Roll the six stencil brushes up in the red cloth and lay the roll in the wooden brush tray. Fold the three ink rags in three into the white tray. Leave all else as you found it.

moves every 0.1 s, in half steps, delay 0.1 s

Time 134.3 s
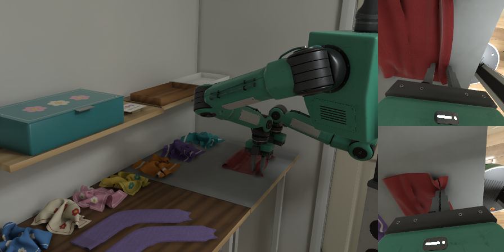C517 R596672681488599507583514446002e682639635 L579675647500600500584500446026e519583585

L496500501502500501494
L496500501
L496500501500500500495
L494500500
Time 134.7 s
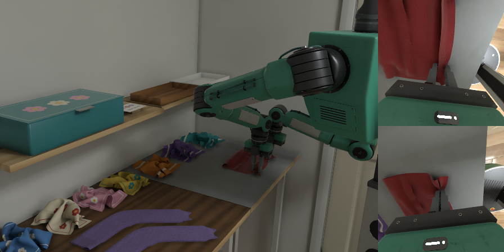C517 R596672681488599507583514446002e682639635 L578675648500600500584500446016e519583585

L496500501499500502495
L496500501
L496500501500500500497
L493500502
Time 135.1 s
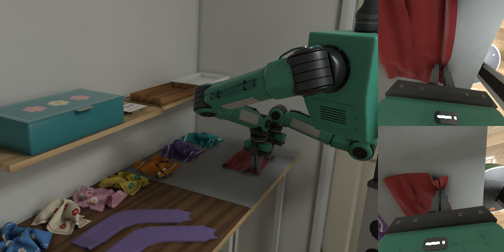C517 R596672681488599507583514446002e682639635 L577675648500600500584500446007e519583585

hold
L498500499
L499500498502500501495
hold
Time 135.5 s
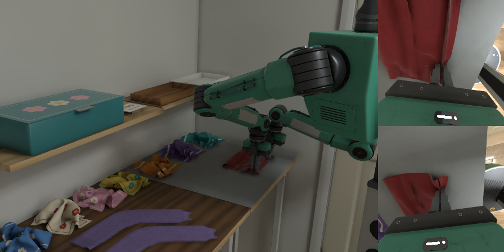C517 R596672681488599507583514446002e682639635 L576675649500600500584500446002e519583585

hold
hold
R500496500 L499496498499500502500
R498492499 L498492499e502490507
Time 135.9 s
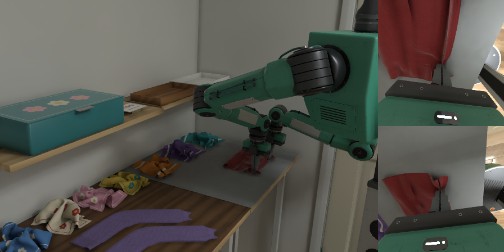C517 R596672681488599507583514446002e682639635 L576674649500600500584500446002e518583585

R498488499501498498500 L498486499503500505500
R496486501 L498480499505498506500
R496484501500498500500 L496474499504498507500
R496480501502498501500 L496472501504498507500
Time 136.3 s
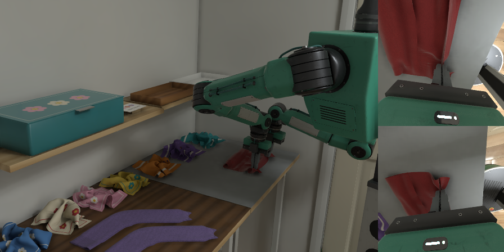C517 R595669682488599507584514447002e681638636 L575671649495600503584505446002e518580586

R495480503502498501500 L496472501506498508500
R493480504500498500500 L496472501506498508500
R493480504500498500500 L493474502504498507500
R490480505 L491474503502498507500
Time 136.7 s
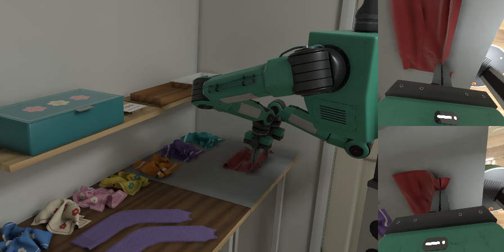C517 R593665683488599507584514448002e679637638 L574665650489599506585512448002e517576587

R488478507502498501500 L488474505
R488478507 L486476506501500502500
R486478506 L483478507501500502500
R485478508501500502500e477496506 L485478508501500502500
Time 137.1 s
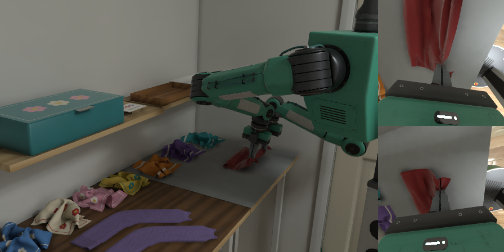C517 R591661684487599507585515449002e677636640 L572661652487599507584515449002e516573587

R484478510 L485478508501500502500
R485478508 L485480508501500502500e494482500
R485480508502500501500 L483482507e494482500
R483482509 L483482507501500502500
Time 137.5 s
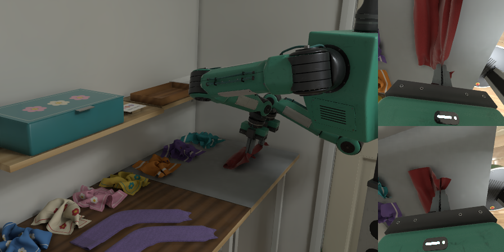C517 R587657687486599508585516449002e673636642 L568656654486599508584516449002e515570587

R482484511 L483484509
R480488511 L480488511
R479488513 L478488512
R479490513502500501500 L478490512
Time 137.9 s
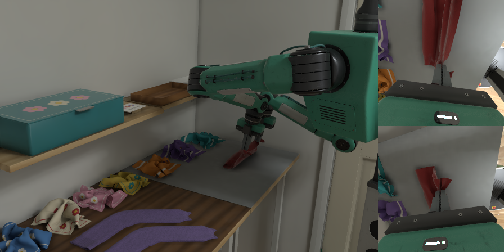C517 R582654690486599508585516449002e667633645 L564653657485598508584517449002e513567587

R479490513 L478492510
R480490511 L478492510
R479492513 L479490513
R479494513 L479492513
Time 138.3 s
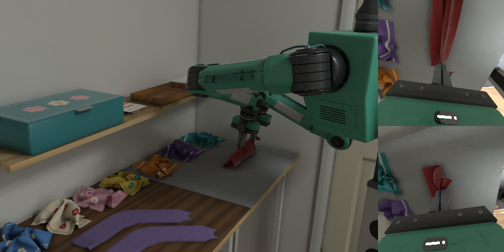C517 R578653693486599509585517450002e664632647 L559652660485598508584517449002e513566586

R479496513 L480496511501500498500
R479496513499500498500 L480498511499500498500
R480502511 L478502510499500498500
R480504511499500496500 L478504510497500497500
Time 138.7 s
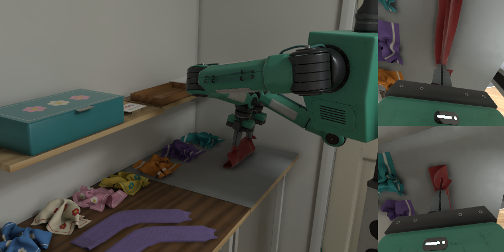C517 R573653696487599508585515449002e658629650 L554652663486599507584515449002e512567586

R482506511497500495500 L480506511497500495500
R482502511497500495500 L480506511
R483504509 L481504509499500498500e503502503
R485502508501500498500 L486502506499500498500e503500503
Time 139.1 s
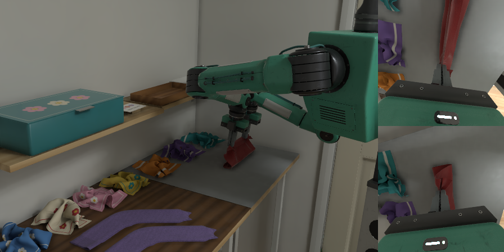C517 R569654699490599506585512449002e654627652 L550653666489599506585512448002e512568585

R490502505499500498500 L491502503499500498500e505506504
R494500505 L495502503e504504501
L498500499
hold
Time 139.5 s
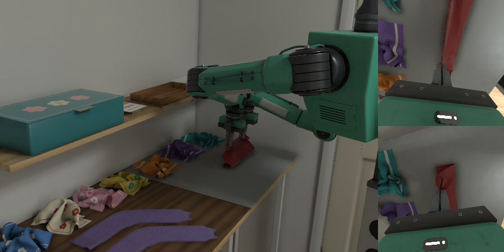C517 R567655700491599505585510449002e650625653 L548654667491599505585511448002e513568586

hold
hold
R501500498 L499498498
R498500499 L498500499
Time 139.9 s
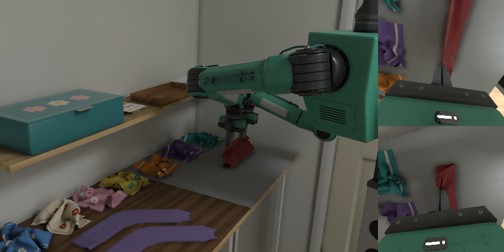C517 R567655700491599505585510449002e650625653 L548654667490599505585511448002e513568586

R496502501501500498500 L496504501499500498500
R495504503 L493506502
R495506503499502498500 L491506503499498498500
R493506502499502496500 L491506503499498498500
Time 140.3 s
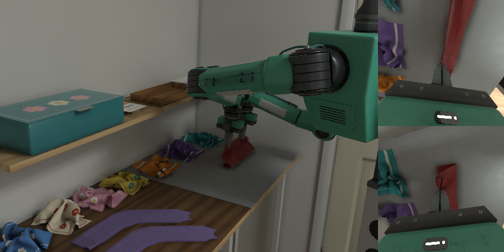C517 R566656701492600504585509449002e649624653 L547656668492600504585509448002e513569586

R493506504499500496500 L491508503499500498500
R493506504 L491508503499500498500
R493506504499500498500 L488508505499500498500
R493506504 L491508503499500496500
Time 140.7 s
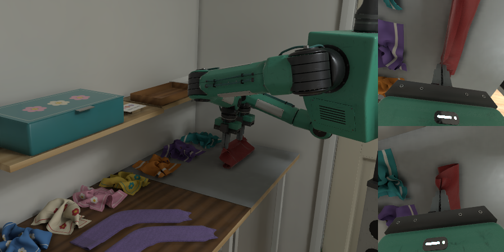C517 R564658702495600503585506448002e646622654 L544658670494600503585506448002e514571586

R493506504499500498500 L491510503
R493508502499500496500 L489510503499500498500
R493508502499500496500 L491508503499500498500
R495508503499500496500 L493508504497500495500
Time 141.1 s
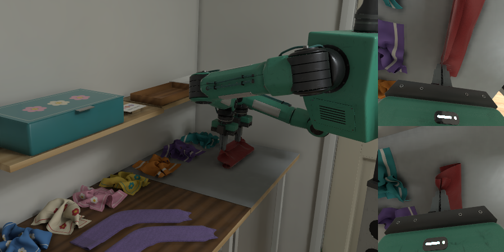C517 R562660703498600502586503448002e643620655 L542660671497600502586503448002e515573586

R495508503497500495500 L493510502497500495500
R495510503497500495500 L493512502497500495500
R495512503497500495500 L496512501497500495500
R497512503498500493500 L496512501497500495500
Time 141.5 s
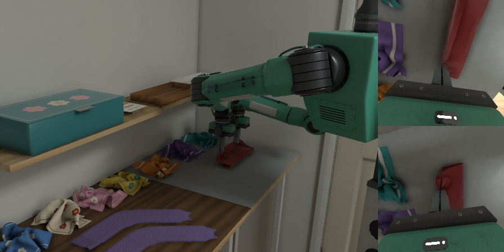C517 R561663704501600500586499448002e639618656 L541663672501600499586498449002e517576587

R497510503496500493500 L493510502496500493500
R495512503496500493500 L496512501496500493500
R496512501498500493500 L496514499496500493500
R498512501498500493500 L496512499496500493500
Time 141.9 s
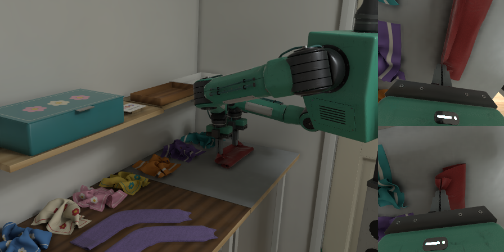C517 R559666705507600497585492448002e635615657 L539667673507600496585492449002e520579588

R500512500496500493500 L498512499496500493500
R500512500496500493500 L498514499496500493500
R500512500496500493500 L499512498495500494500
R501508498496500493500 L499508498495500494500
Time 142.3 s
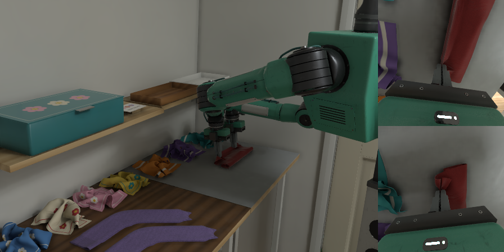C517 R559670705513599493585486449002e630611657 L539670673513599493585485449002e523582590

R502504499 L501506498
R502504499499500498500 L501502496499500498500
L501500496
R501496498501500498500
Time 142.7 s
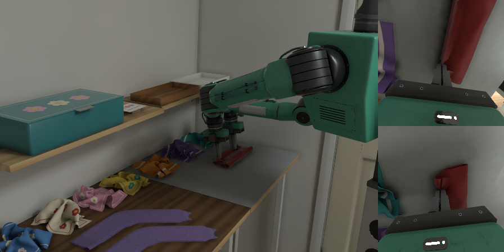C517 R559671705515599491584483449002e628609658 L539671673515598491584483449002e525583590

hold
hold
R501500498501500502500 L499500498501498502500
R500504500503500505510 L499502498503498505510
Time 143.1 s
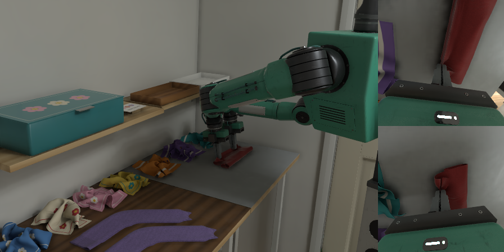C517 R559671705515599492584483449002e628609658 L539671673515599492585483450002e525583590

R500504500504500507506 L499504496505500506506
R498502499504500507500 L501502498505500506508
R498502499504500507505 L498500499504500507500
R498500501505500506509 L498500501502500507507
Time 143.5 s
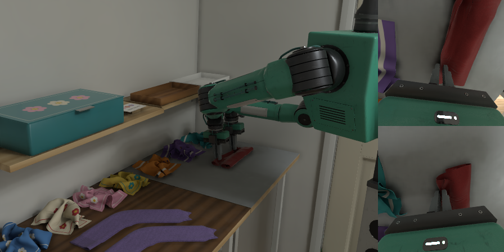C517 R558672706510599494585488449007e630611657 L538672673511599494585488449013e524583589

R493500502504500507500 L495500503504500507500e506494508
R491500503504500507500 L493500504506500508500
R490500505506500508500 L486498504506500508500
R486500506507500511500 L486498506506500508500
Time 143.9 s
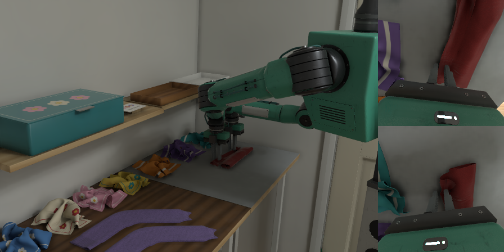C517 R556672707505600497585494448016e632613657 L537673674505600497586495449016e523581590

R486498506505500510500 L486498506505500510500
R486498506505500510500 L486498506505500510500
R486498506505500510500 L488498507505500510500
R486498506505500510500 L486498506505500510500
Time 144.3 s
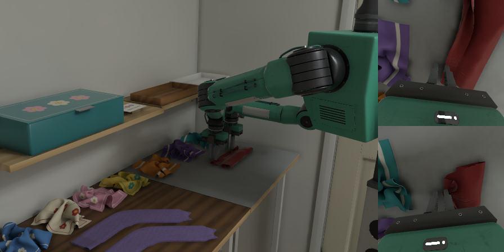C517 R553673709497600502585504448016e633614656 L533673677497600502586504449016e523580590

R486498506504500507500 L488498507504500507500
R488498507505500506500 L486498504503500505500
R488498507505500506500 L486498504503500505500
R488498505505500506500 L486496506505500506500
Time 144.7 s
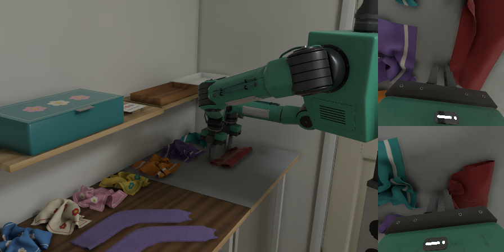C517 R550673711492600505585509448016e632613656 L530673678493600504586508449016e523580590

R488494505504500507500 L488496505504502507500
R490492505504500507500 L489494503504500507500
R495488503504500507500 L496486501506500508500
R501480498505500510500 L499478498505500510500
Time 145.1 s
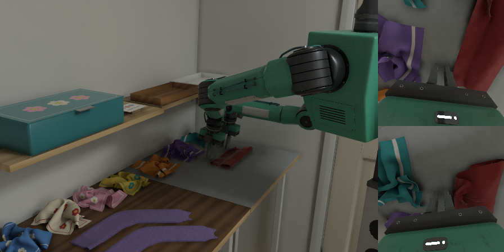C517 R547672712487599508584515449016e632613656 L527672680487599507585515449016e523579591

R504474495507500511500 L503474497505500510500e491478502
R504474495507500511500 L506474495507500511500
R503478497505500510500 L506478495506500508500
R503486497 L503486497503500505500
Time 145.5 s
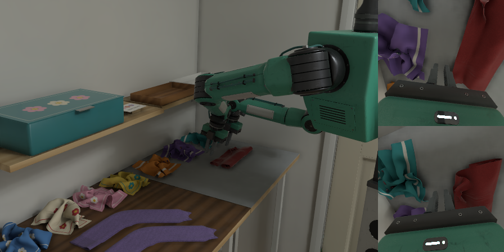C517 R548667712479597513583525450016e638618655 L528667679479597513583524450016e519574589

R501492496501500502500 L501492498501500504500
R501496498
hold
hold
R508492494501498502500e502506494 L508494494501500498505
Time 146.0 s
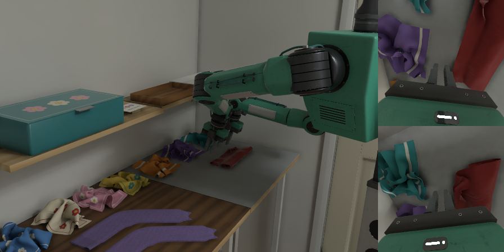C517 R548666712478597513582526450016e639619655 L528666679477597513583526450016e519573590

R518486489 L517490493499500496517
R531480482503498503500 L526486489496498493500
R540474479505498506500 L536484486495498490512
R554474473504498507500 L541486483493498488500
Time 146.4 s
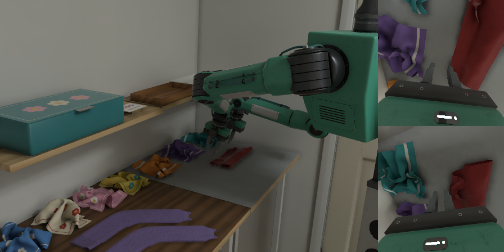C517 R552663709475596515583529452016e647624652 L532664678481598511584521451042e518572589

R564474467503498509500 L543488484494498486506
R569480465504498507500 L541492487493500488500
R570486463504500507500 L540496491493500488506
R570490463504500507500e573530468 L540498491493500488500
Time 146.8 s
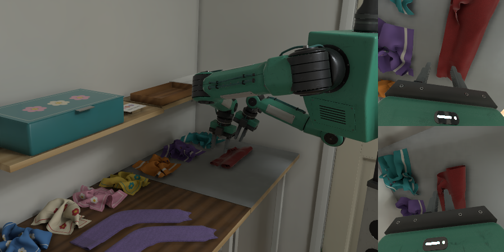C517 R565658703470594517581535454016e660630649 L540662675490599507586512450051e518573589

R569490465504500507500 L538498493493500489504
R563490465503500505500 L539500497495500490500e519504514
R557492469503500505500 L536500505496500493500
R550494471 L532500512
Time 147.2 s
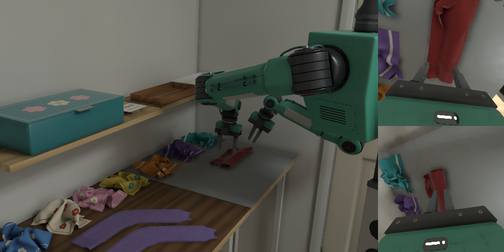C517 R580656696465591520579541455016e676636642 L549662674498600501587502450061e520574591

R544494473 L533502516499500498500
R539494476 L529502521
R536496477 L531502522
R531496480e524504484 L528504519
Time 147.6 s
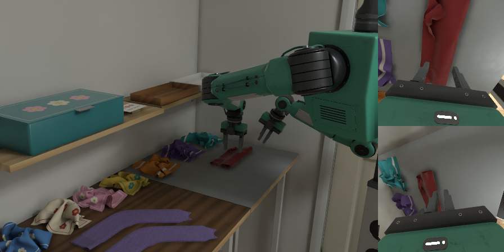C517 R590655690463591521579542455016e687637638 L556663678500600500587500450061e527576595

R526496483 L521506515
R514496488 L512508508
R508496494 L507510504
R503498497 L502508501
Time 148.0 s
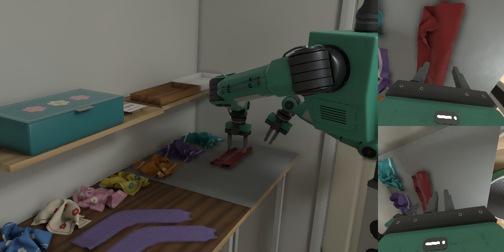C517 R595655687463591521579542455016e693637635 L561665682500600500587500450061e534578598

L499504498
R499498496
L501498498
L501498498
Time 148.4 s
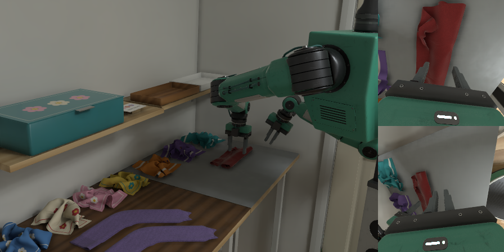C517 R596655687464591521579542455016e693637635 L561666683500600500587500450061e534579598

hold
hold
L499502496
L499506498
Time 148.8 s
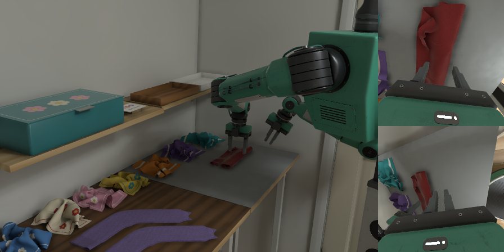C517 R596655687464591521579542455016e693637635 L561667683500600500587500450061e534579599

L497510497
L499512498
L499512498
L499512498
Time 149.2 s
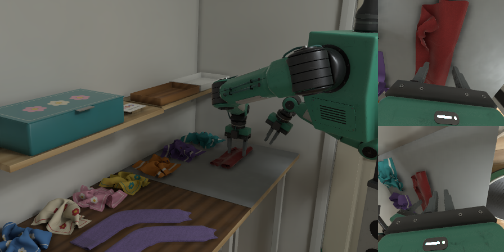C517 R596655687464591521579542455016e693637635 L560669683500600500587500450061e535580598

L499510498
L501508498
L501508496
L501508496
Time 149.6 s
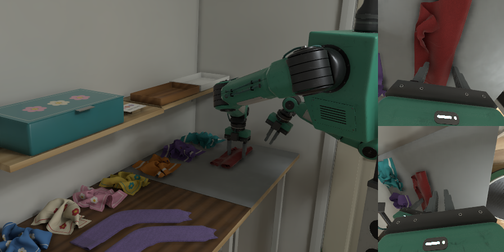C517 R596655687464591521579542455016e693637635 L560672683500600500587500450061e537582599

L499506498
L499502498
hold
L499498498499500502495
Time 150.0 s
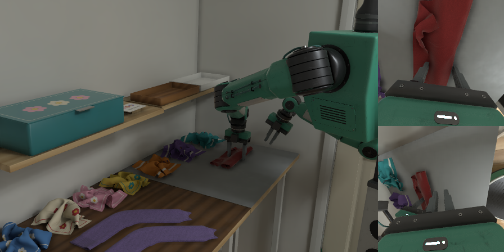C517 R596655687464591521579542455016e693637635 L560674683500600500587500450061e537583599

hold
hold
hold
L501498496502500501494
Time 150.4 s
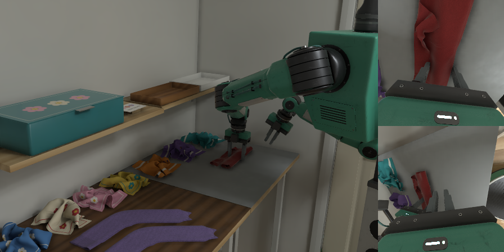C517 R596655687463591521579542455016e693637635 L560674683500600500587500450056e538583599

hold
hold
hold
L501498498501500498497
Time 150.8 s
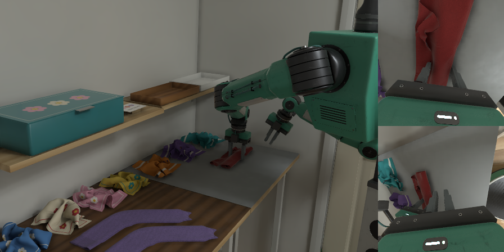C517 R596655687464591521579542455016e693637635 L560674683499600500587501450050e538583599

hold
L499498496
L499498496500500500495
hold
